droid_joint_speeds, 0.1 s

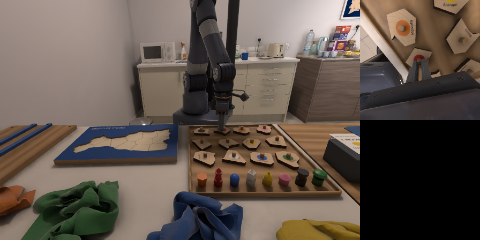R joints -46 19 119 0 41 -59, 263 212 834, 0 0 -100, 97 25 0, 10. Torso joints 421. Base. Camera 944 394 1170, -80 -45 -40, -47 88 -4

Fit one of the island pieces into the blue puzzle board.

[0.00, -0.11, -0.02, 0.00, 0.13, 0.00, 1.00, 0.001, 0.000, 0.000, 0.00]
